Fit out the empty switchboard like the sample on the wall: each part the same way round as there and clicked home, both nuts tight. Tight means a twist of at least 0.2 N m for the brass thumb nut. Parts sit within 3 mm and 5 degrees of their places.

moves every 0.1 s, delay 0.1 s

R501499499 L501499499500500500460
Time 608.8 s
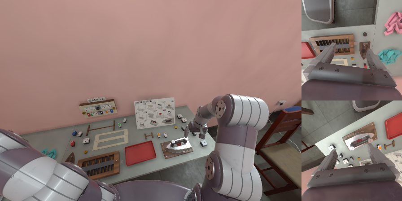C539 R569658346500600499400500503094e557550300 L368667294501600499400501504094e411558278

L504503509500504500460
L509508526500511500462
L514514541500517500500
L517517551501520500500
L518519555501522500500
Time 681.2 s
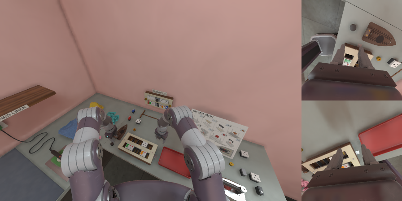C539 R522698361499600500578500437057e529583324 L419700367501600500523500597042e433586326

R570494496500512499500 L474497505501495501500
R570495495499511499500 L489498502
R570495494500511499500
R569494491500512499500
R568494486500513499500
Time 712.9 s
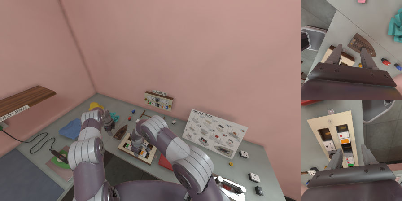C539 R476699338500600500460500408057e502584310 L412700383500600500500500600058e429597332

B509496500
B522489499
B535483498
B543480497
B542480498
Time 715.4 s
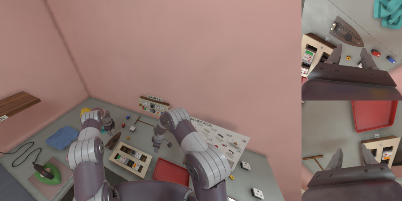C539 R515700347499600500460499408057e523579318 L412700383500600500500500600058e429597332

R568499513
R568499513
R568500512
R570500509
R569500503500500498500
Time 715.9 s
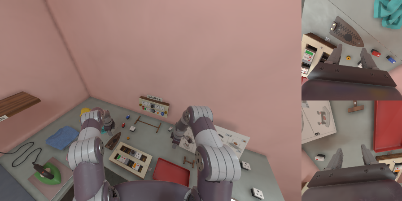C539 R550700353498600500460499408057e547580322 L412700382500600500500500600058e428597332

R570500499
R570500492
R568499486
R566500479
R563500474
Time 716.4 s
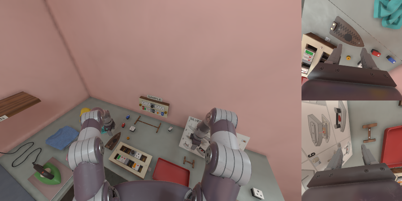C539 R585701350498600500460499408057e570582319 L412700382500600500500500600058e428597332

R560500468
R558499462
R555499457
R551500453
R547500449
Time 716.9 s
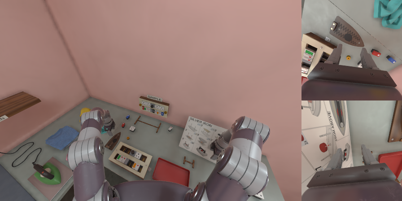C539 R615701331498600500460500408057e590583307 L412700382500600500500500600058e428597332

R546500447
R545500447
R544500446
R545500448
R547502449
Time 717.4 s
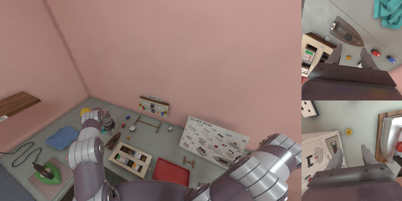C539 R639702304498600501460500408057e605585289 L412700383500600500500500600058e428597332

R550504453
R553507458499500498500
R554511470
R550516482
R532522492
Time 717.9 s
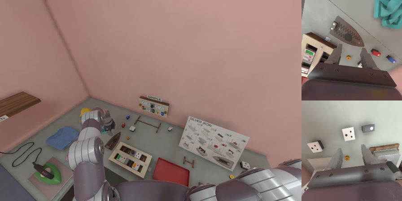C539 R666706285499600501460500408057e617598275 L412700383500600500500500600058e428597333

R512524497
R502515499
hold
hold
R499499499
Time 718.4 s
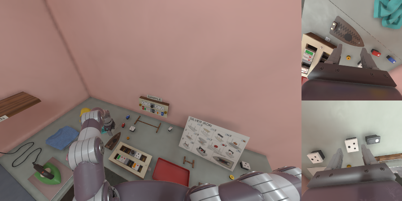C539 R672714283500600500461500408057e621611273 L412700383500600500500500600058e428597333

R499501499
R499507499
R499513499500501500500
R498515499
R498514499
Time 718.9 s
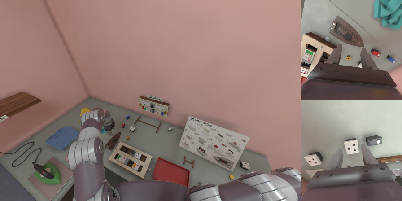C539 R671718283500600500460500408057e621614273 L412700383500600500500500600058e428597333

R499511500
R500507500500500499460
R499503499500500500460
R499500499500500500460
R499500499500500500490
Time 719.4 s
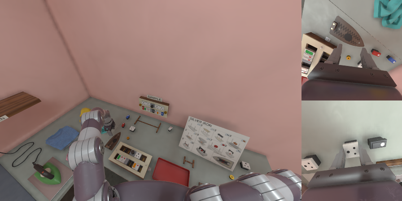C539 R671723283500600500460500408041e621619274 L412700383500600500500500600058e428597333

R499500499500500500490
R499500499500500500490
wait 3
R499482499
R497464501
R487457510
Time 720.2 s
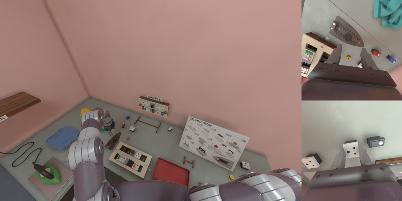C539 R671718283500600500460500409041e621616274 L412700383500600500500500600058e427597333

R474462520
R462472532
R452483540
R448491543
R448494542
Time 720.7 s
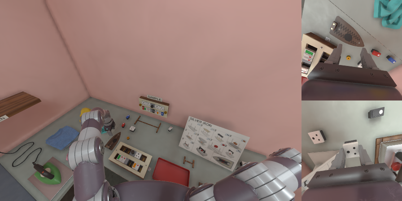C539 R654704299501600499460500409041e613594282 L412700383500600500500500600058e428597333

R448495543
R447495543
R447495543
R447496544
R446496544
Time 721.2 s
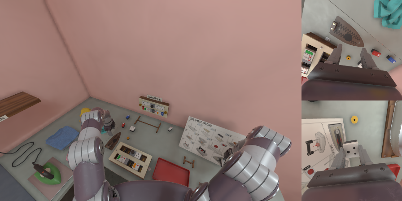C539 R627702321501600499460499409041e600586298 L412700383500600500500500600058e428597332

R447496543
R446496542
R444496539501500501500
R442495536
R440495533
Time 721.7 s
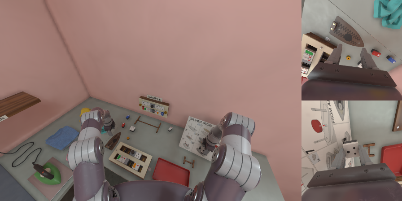C539 R599701343501600499459499409041e582583313 L412700382500600500500500600058e428597332

R438496529
R436496525
R435496520
R433495516
R433495511
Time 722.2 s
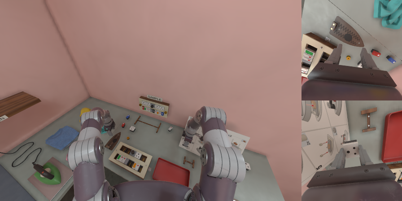C539 R563699358501600499459500409041e556582323 L412700382500600500500500600058e428597332

R432496507
R431496502
R432496498
R432495494501500502500
R431495492
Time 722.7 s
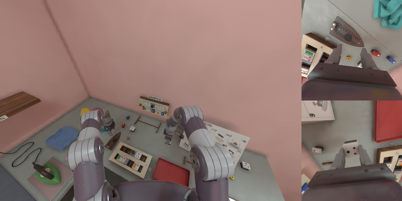C539 R531697359501600499459500409041e538581323 L412700382500600500500500600058e428597332

R433496490
R432496490
R433496489
R432496489
R433497489
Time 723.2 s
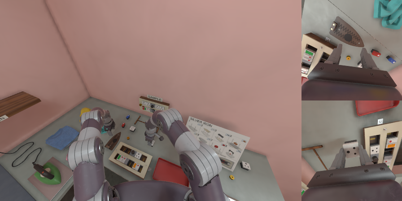C539 R495696355501600500459500409041e517582318 L412700382500600500500500600058e429597332

R433497490
R433498489
R435501489
R442510491
R454519492
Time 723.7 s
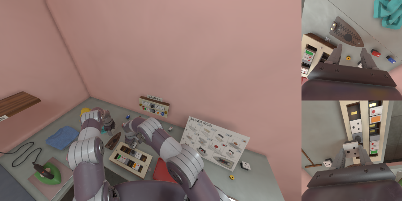C539 R460696350501600500459500409041e498591313 L412700383500600500500500600058e429597332

R474525495500501502500
R491525498
R499516499500500501500
hold
hold
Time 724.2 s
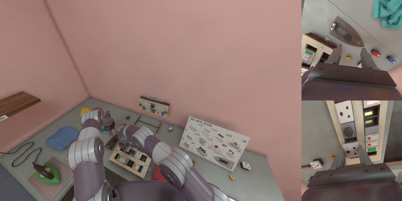C539 R451707349500600499459499409041e490606312 L413700382500600500500500600058e429597332

hold
hold
R502505499
R503511499500499501500
R502513499
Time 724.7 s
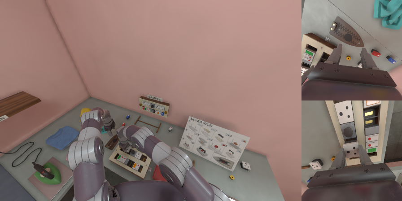C539 R451709349500600499459499409041e490606313 L412700383500600500500500600058e429597332

R501511499
R501511499
R501511498
R501507498
hold
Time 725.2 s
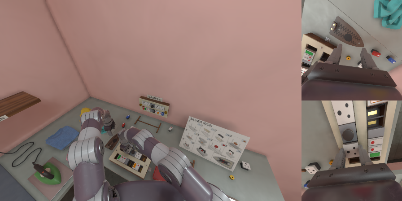C539 R451715349500600499460499408041e490612313 L412700382500600500500500600058e429597332

R501501498
hold
R501502498
R501508499
R501514499
R501515499
R501516498
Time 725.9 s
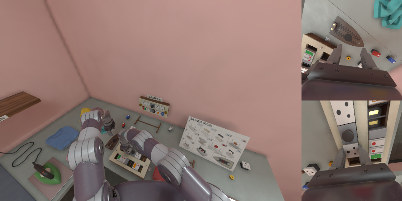C539 R451717349500600499460499408041e490615314 L412700383500600500500500600058e429597333

R501514498
R501511498
R501506498
R501500498
R501499498
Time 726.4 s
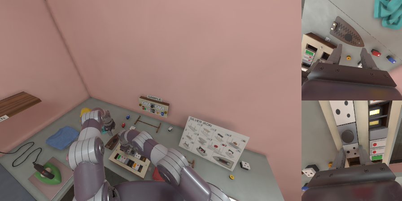C539 R451719350500600499460499408041e489617314 L412700383500600500500500600058e428597333

hold
hold
hold
R501499499500500501510
R501499499500500501508
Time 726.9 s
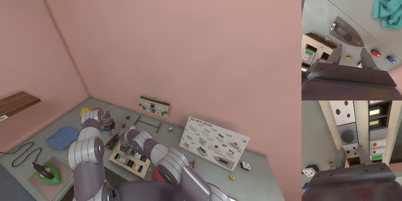C539 R451719349500600499460499408041e490616313 L412700382500600500500500600058e429597332

hold
R501499499
R501497499
R501484499
R502471498
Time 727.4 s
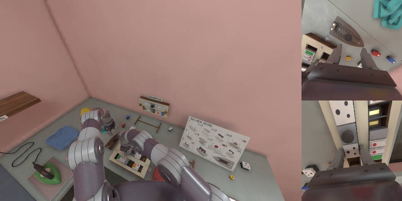C539 R451718349499600499460499408049e490615313 L412700382500600500500500600058e429597332

R509463491
R519464482500500499508
R530472472
R536482466
R533489468499500500500
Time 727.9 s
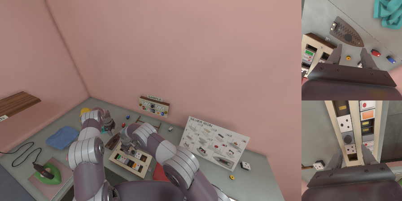C539 R458703342499600500460500408057e494594310 L413700382500600500500500600058e429597332

R526494475
R515497486
hold
hold
R501500499
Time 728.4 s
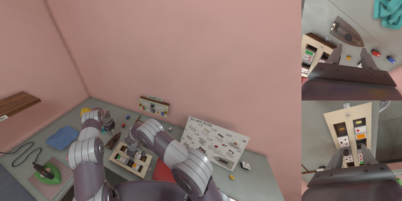C539 R469699332499600499460499409057e498584306 L412700383500600500500500600058e429597332

hold
hold
B504502495
B514507481
B528513463
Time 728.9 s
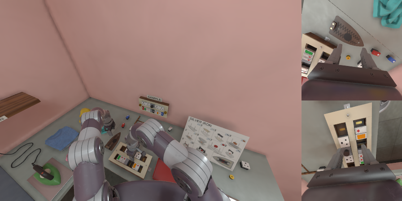C539 R469699333499600499460499408057e498584307 L412699383500600501500499600058e428597333

B538518450
B542520446
B538518451
B528513464
B513506483
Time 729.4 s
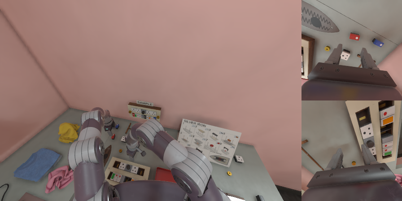C540 R470700331500600498460498409057e499585302 L413701381501600500500500600058e430597327

hold
hold
hold
hold
hold
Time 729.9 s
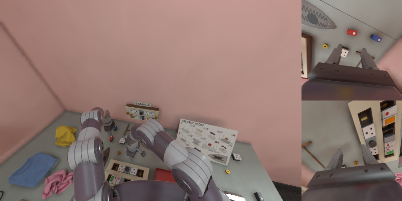C539 R469699333499600499460499408057e498584307 L412699383500600501500499600058e428596334

hold
hold
hold
hold
R521499504500507500500 L489504496500501500500
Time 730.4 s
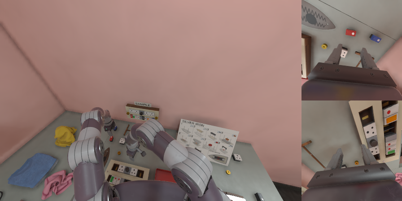C539 R469699332499600499460499409057e498584306 L412700383500600500500500600058e429597333

R542499509500514500500 L478510493500502500500
R556498512500518500500 L480519493500502501500
R564497513500521500500 L488526494500502501500
R568498513500522499500 L495526496
R568498513500522499500 L499521498
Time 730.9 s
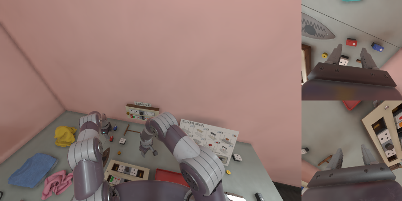C539 R494699337499600499435498424057e510580311 L404709380500600500503500600058e424604332

R568498513500523499500 L501512499
R568498513500523499500
R568498512500522499500
R568498513500522499500
R568498513500522498500
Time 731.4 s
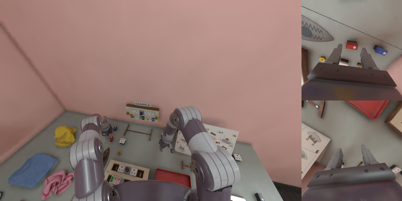C539 R529698344498600499410498456057e533577317 L404714380500600500503500600058e423609333

R569498513500523498500
R569498511500523498500
R569497510501523499500
R569498505500523499500
R569498501500524498500
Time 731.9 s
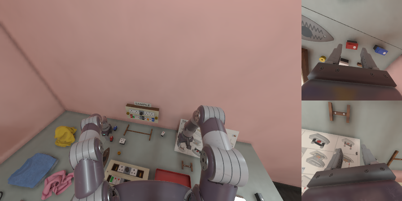C539 R564698351498600500400498497057e556578319 L404714380500600500503500600058e423609333

R568497495500525498500
R568497489500526499500
R567497482500526499500
R565498476500526498500
R562497470500525498500
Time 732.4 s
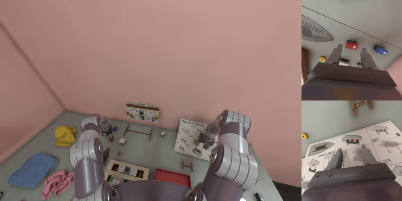C539 R599697346499600500409499542057e578581314 L404714380500600500503500600058e423609333

R559497465500525499500
R556497460500524499500
R552497456500524499500
R549497452500523499500
R547498449499523499500
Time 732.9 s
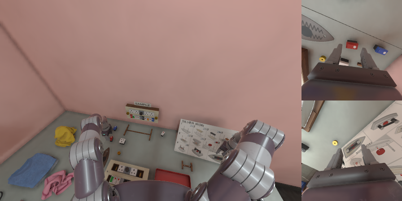C539 R628696326499600501437499577057e595582301 L404714380500600500503500600058e422609333

R545498448499523499500
R545497448499522499500
R545498447499522499500
R544501448500523499500
R544506448500525499500
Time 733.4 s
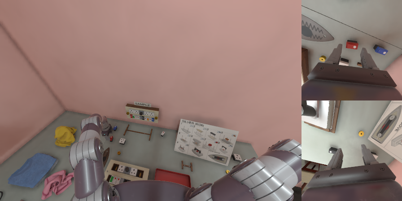C539 R655695297499600501478499597057e611587281 L404714380500600500503500600058e422609333

R543512450499526499500
R535525458499527499500
R526536469500525499500
R513537484500516499500
R504530494
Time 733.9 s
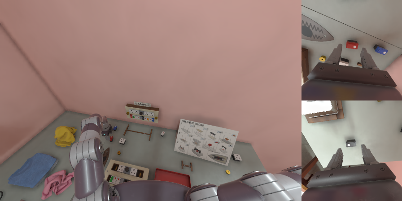C539 R670708279499600501518500598057e619602271 L403714380500600500503500600058e422609333

R500516498
hold
hold
hold
R500500500
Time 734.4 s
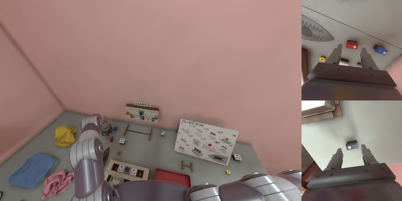C539 R671714278500600500521500598057e621609270 L404714380500600500503500600058e422609333

hold
L498500500
R499498499
L498500499
hold
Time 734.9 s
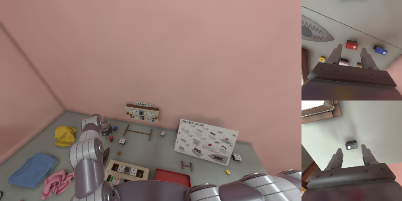C539 R671714278500600500520500598057e621609270 L403714380500600500503500600058e422609333

hold
hold
R499506499 L499506500500499500500
R498513499 L499514500500498500500
R498516500500501500500 L500517499500498500500
R499515500 L500515499
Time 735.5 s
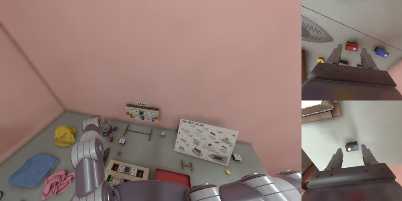C539 R670719279500600500521500598057e621614271 L403719380500600500501500600058e422614334

R499511499 L499511500
R499507499500500500460 L499507499500500500460
R499503499500500500460 L499504499500500500460
R500501499500500499460 L499502499500500500460
R500501499500500499490 L500501499500500500490
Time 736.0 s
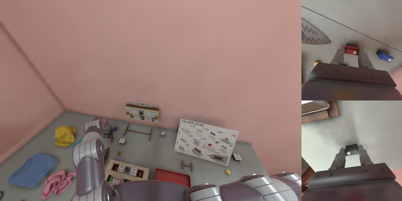C539 R670723279499600500521500598041e621617271 L403723381500600500501500600042e422617334

R499501499500500500490 L500501499500500500490
R499501499500500500490 L500501499500500500490
hold
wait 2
R499484499 L500485499
R498468501500498500500 L501468498500501500500
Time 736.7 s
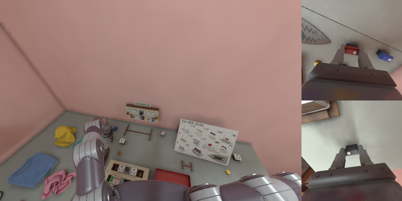C539 R670722279500600500521500598041e621617271 L403722380500600499501501600042e422617334

R490459507500490500500 L507457493500507500500
R478462514500480500500 L517458484499515500500
R464470524500473501500 L531465475499521500500
R453481532499469501500 L541476468498523499500
R449489535499468501500 L539486469498520499500
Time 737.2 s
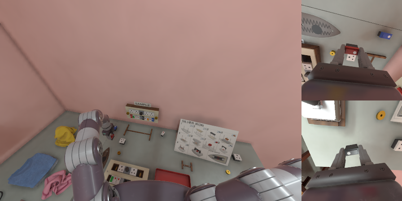C539 R657705289501600499485501599041e614593278 L415702372499600500528500596042e429591329

R447492537500467501500 L531491475499516499500
R447494537500469501500 L517495485499509499500
R447494536500469501500
R447494536500469501500
R447495537500469501500 L499500498500500500500
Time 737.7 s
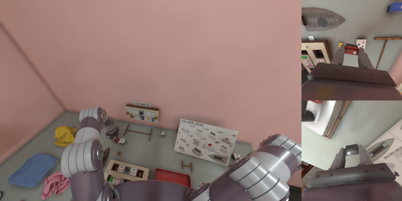C539 R632702306501600499437502578041e603584289 L424700365500600499542501591042e434585327

R447495536500470501500
R448495535501470501500
R456496530501475502500 L499499499
R466497523500480502500
R480498512500489501500
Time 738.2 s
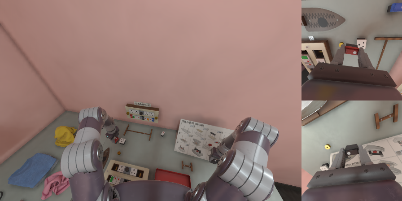C539 R608700324501600499407501537041e589579302 L424700364499600499542501591042e435585326

R492498504501496500500
hold
hold
hold
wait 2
R499500500
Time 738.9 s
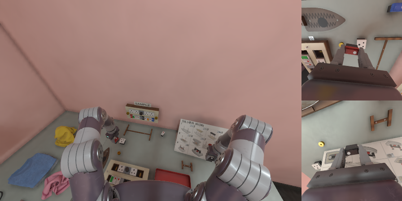C539 R604699326500600500405500531041e586578305 L424700364499600499542501591042e434585326

hold
R499499499
hold
hold
B497501502
B486504510
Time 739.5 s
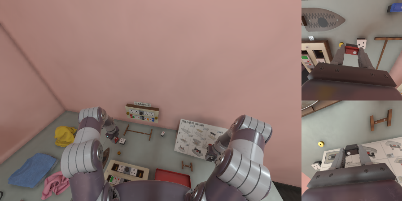C539 R604700326500600500405501531041e585578305 L424700364499600499542501591042e434585326

B472509520
B459513529
B449515535
B444516539
B444516540
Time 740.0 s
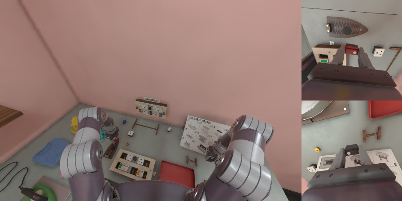C539 R604699325501600500405501531041e586578304 L424700364500600499542501591042e435585326

B449514536
B458512530
B471509521
B485505511
hold
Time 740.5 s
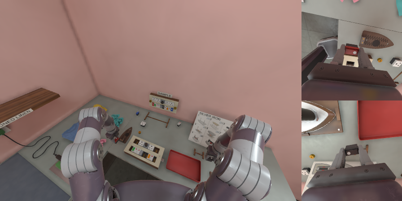C539 R605699327501600500405501531041e587578307 L424699366500600499542501591042e436585330

hold
hold
hold
hold
hold
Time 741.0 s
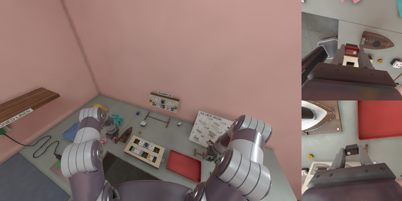C539 R604700326500600499405500531041e585578304 L424700364499600499542502591042e434585326

hold
hold
R484499510500494500500 L519496495
R466497520500488500500 L538491489
R453496526500484500500 L551489486
